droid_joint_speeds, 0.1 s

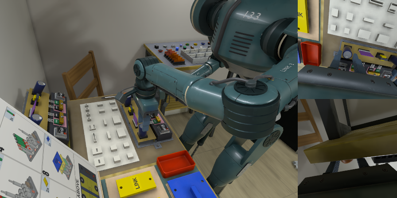R joints -40 12 -11 116 -114 -26 -60, 350 -243 27, 99 -13 -6, 13 99 0, 46. L joints 82 22 -97 99 -100 81 -102, 421 38 82, 0 0 -100, 0 -100 0, 34. Torso joints 429. Base. Camera 610 520 534, -32 -76 -56, -94 35 6

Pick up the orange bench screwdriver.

[0.05, 0.04, -0.05, -0.12, -0.07, -0.10, 0.10, 0.82, 0.18, 0.30, 0.11, 0.36, 0.17, 0.16, 0.03, 0.69, 0.000, 0.000, 0.000, 0.00]
